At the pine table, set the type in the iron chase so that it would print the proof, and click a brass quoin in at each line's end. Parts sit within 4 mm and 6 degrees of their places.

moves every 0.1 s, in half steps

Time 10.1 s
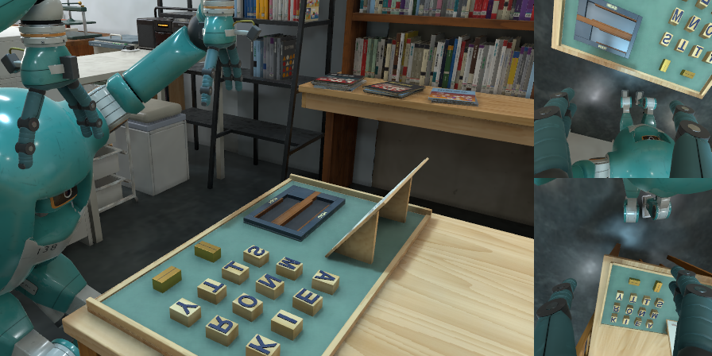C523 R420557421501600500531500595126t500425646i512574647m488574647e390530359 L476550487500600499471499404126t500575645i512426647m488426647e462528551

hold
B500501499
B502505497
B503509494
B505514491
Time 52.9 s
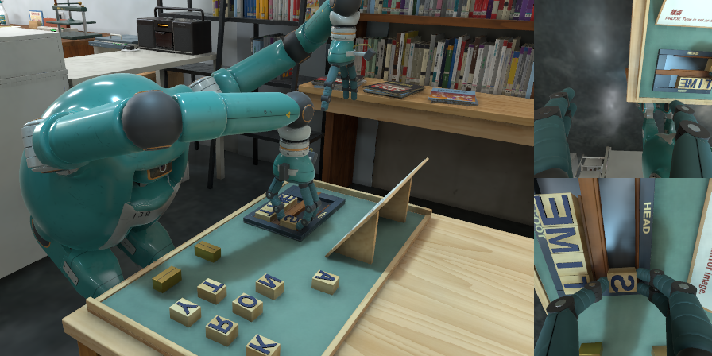C523 R514615471501600500583499444034t500473645i512525647m488525647e455550424 L545567541500600499445499416126t500575645i512426647m488426647e522543602

hold
hold
R500502500t500509498i500493499m500493499
Rt500501500i500499500m500499500
Rt500498500i500502500m500502500
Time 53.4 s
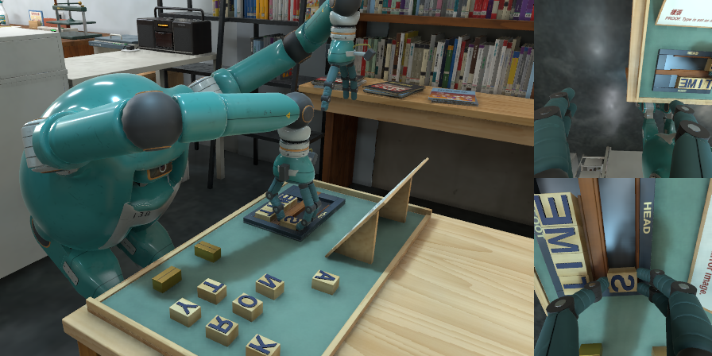C523 R514615471501600500583499444036t500472646i512526647m488526647e456550424 L545567541500600499445499416126t500575645i512426647m488426647e522543602

Rt500497500i500503500m500503500
R500494500t500496500i500504500m500504500
R500482500t500492500i500509500m500509500
R500466500t500491500i500510500m500510500
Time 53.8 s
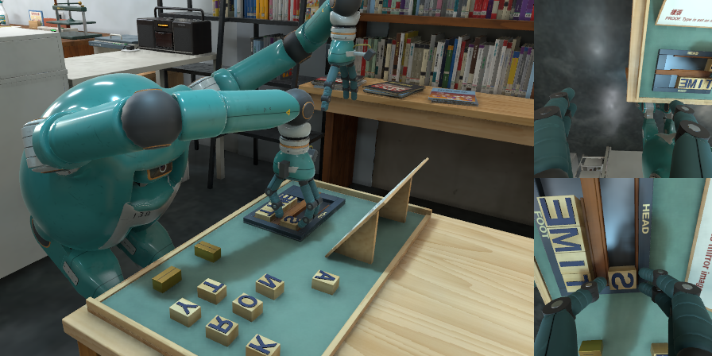C523 R514612471501600500583499444048t500467646i512531647m488532647e455549424 L545567541500600499445499416126t500575645i512426647m488426647e522543602

R499458497t500494500i500507500m500507500
R492466488t500497500e488478497
R484480473
R466494448
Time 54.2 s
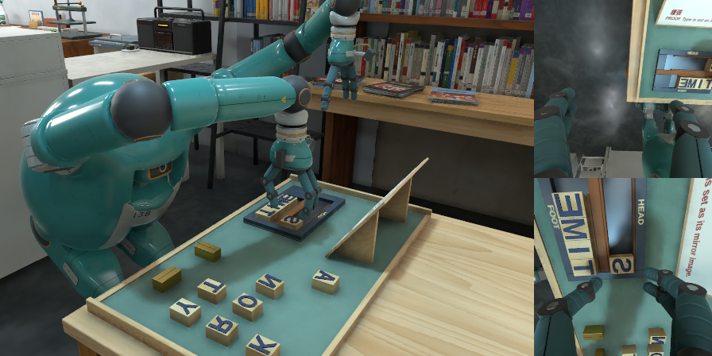C523 R511606467501600499583499444057t500462645i512536647m488536647e452545423 L545567541500600499445499416126t500575645i512426647m488426647e522543602

R451500423
R441500406502498501500e426498430
R437500400
R436500399499498502500
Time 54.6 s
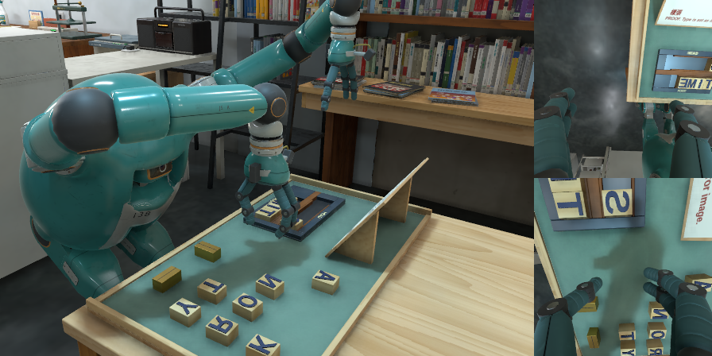C523 R499606446501600500583499445057t500462645i512536647m488536647e437545408 L545567541500600499445499416126t500575645i512426647m488426647e522543602

R436502399499498502500
R436502399501498503500
R437506402501496503500e412510461
R445510412e421506471
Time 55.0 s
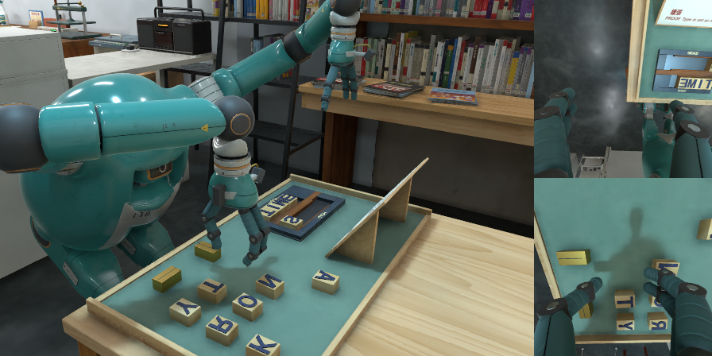C523 R485607424500600500585500447057t500462645i512536647m488536647e417548397 L545567541500600499445499416126t500575645i512426647m488426647e522543602

R454514427
R465516447
R477514463
R490508483
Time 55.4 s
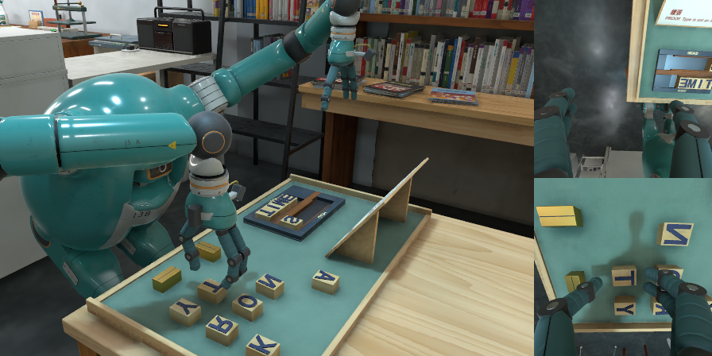C523 R478610414500600500585500447057t500462645i512536647m488536647e406551393 L545567541500600499445499416126t500575645i512426647m488426647e522543603

R496504494
hold
hold
hold
R503508499500498500500t500505500i500495500m500494500
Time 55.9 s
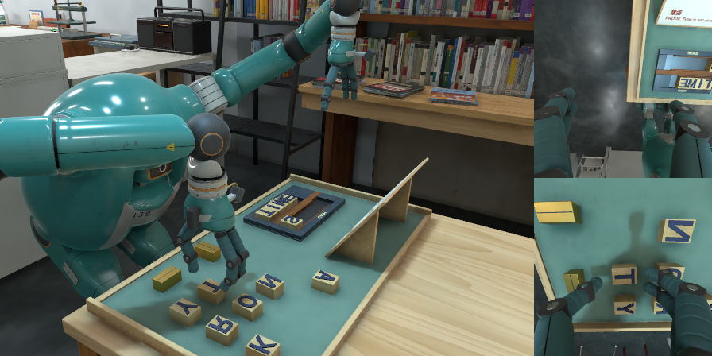C523 R478610414500600500585500447057t500462645i512536647m488536647e405551393 L545567541500600499445499416126t500575645i512426647m488426647e522543603

R502514496
R502520496t500505500i500495500
R501522498t500505500i500494500m500494500
R500518500t500505500i500494500m500494500
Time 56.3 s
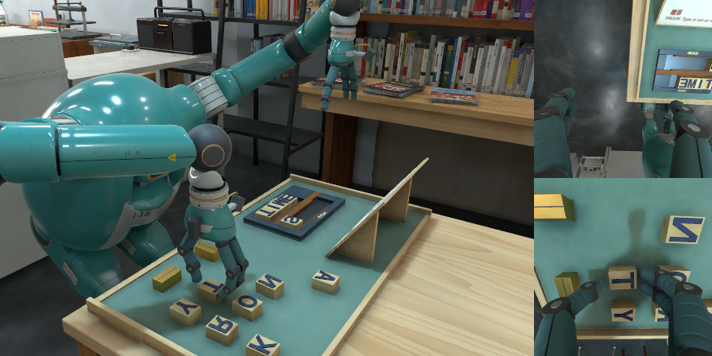C523 R478615413500600500585500448044t500468646i512530647m488530647e406553393 L545567541500600499445499416126t500575645i512426647m488426647e522543602

R500510500t500505500i500494500m500494500
R502504501t500505500i500494500m500494500
Rt500505500i500494500m500494500
Rt500503499i500497499m500497499
Rt500509497i500493497m500493497
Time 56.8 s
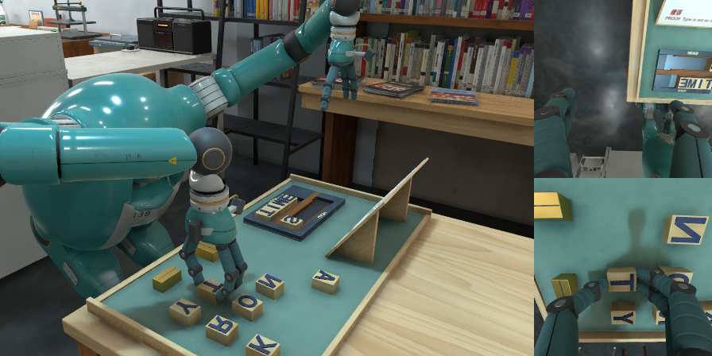C523 R478616413500600500585500448037t500471646i512526647m488525648e406553393 L545567541500600499445499416126t500575645i512426647m488426647e522543602

Rt500516495i500489496m500488496
Rt500518494i500488496m500487496
R500490500i500488497
R500478500
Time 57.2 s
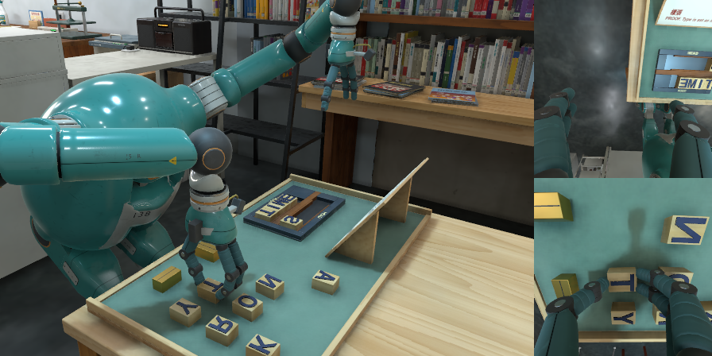C523 R478615413500600500585500448035t500473645i512525646m488524647e406553393 L545567541500600499445499416126t500575645i512426647m488426647e522543602

R500464500
R503456503t500516495
R513464519
R526478540e534482513
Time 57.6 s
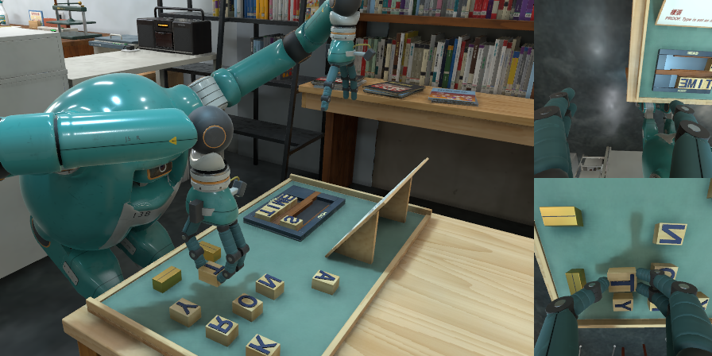C523 R480607415500600500585500448035t500473645i512525646m488525647e407551394 L545567541500600500445500416126t500575645i512426647m488426647e522543602

R541490566500502500500e556480521
R555496588
R563500600
R565500604500502500500
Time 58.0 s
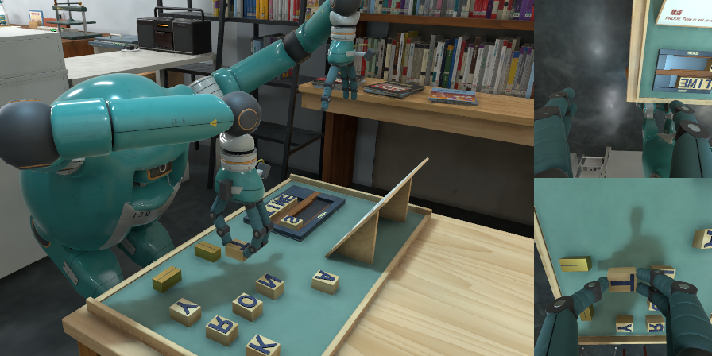C523 R490606433500600500585500447035t500473645i512525646m488525647e423547399 L545567541500600500445500416126t500575645i512426647m488426647e522543602

R565500605e590488553
R565500605e588486563
R565500604501502498500e585492569
R564502601e581498573
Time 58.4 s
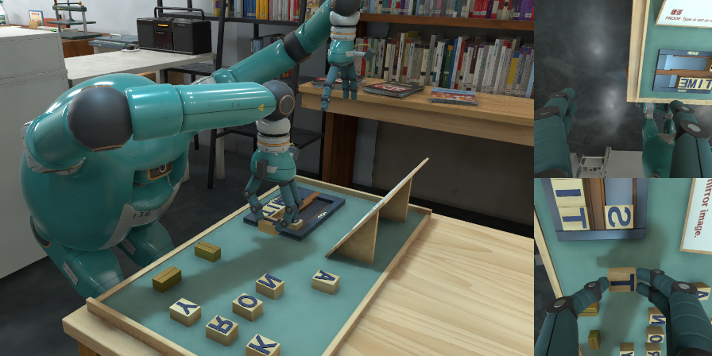C523 R505606456500600500584500446035t500473645i512525646m488525647e443545413 L545567541500600500445500416126t500575645i512426647m488426647e522543602

R561506595499502497500e572504574
R552510585e562506572
R541508566e545506557
R528504545e530504542
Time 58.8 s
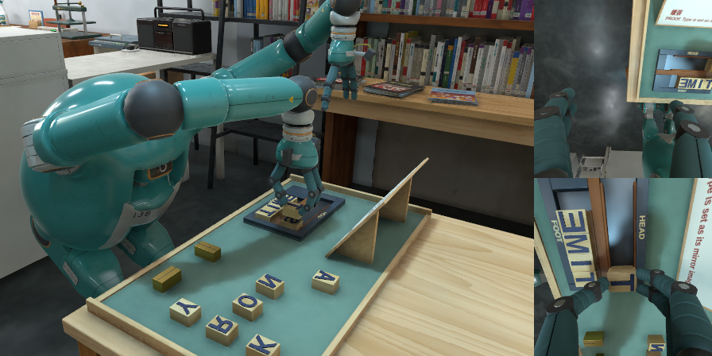C523 R516607474500600500583500445035t500473645i512525646m488524647e457546428 L545567541500600499445499416126t500575645i512426647m488426647e522543603

R517504525
R509502510
hold
R500500500
hold
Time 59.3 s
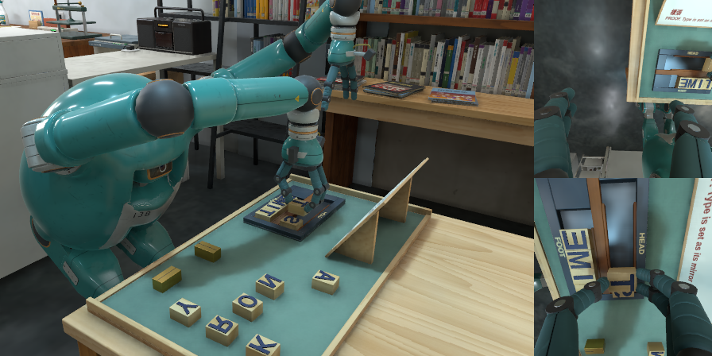C523 R518608478500600500583500445035t500473645i512525646m488524647e459547432 L545567541500600499445499416126t500575645i512426647m488426647e522543602

hold
R500504500502500501500
R499510497
R499514497
R500518500
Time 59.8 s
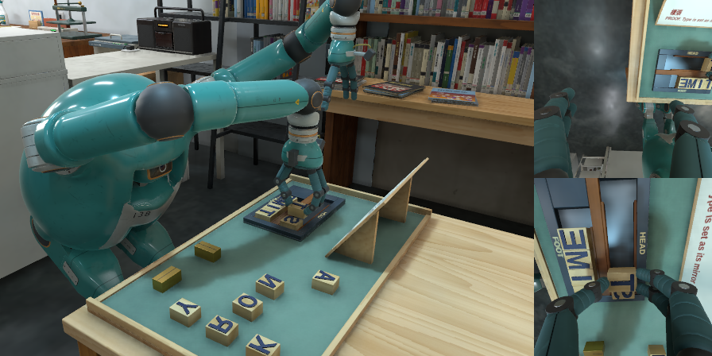C523 R518610478500600501583500445035t500473645i512525646m488524647e459548431 L545567541500600499445499416126t500575645i512426647m488426647e522543602

R499520502
R500520500
R501516498
R499512497
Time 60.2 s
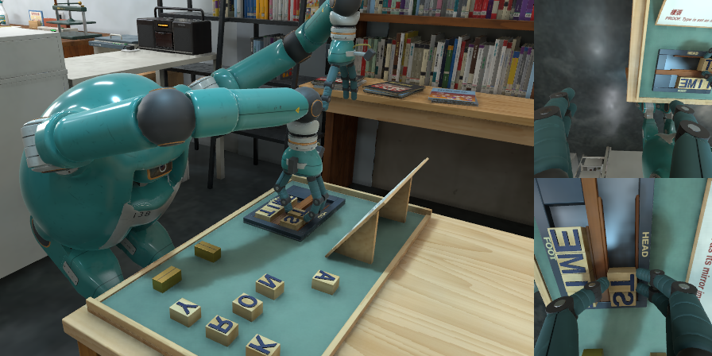C523 R518614478500600501583500445035t500473645i512525646m488524647e460550430 L545567541500600499445499416126t500575645i512426647m488426647e522543602

hold
R498504499
hold
hold
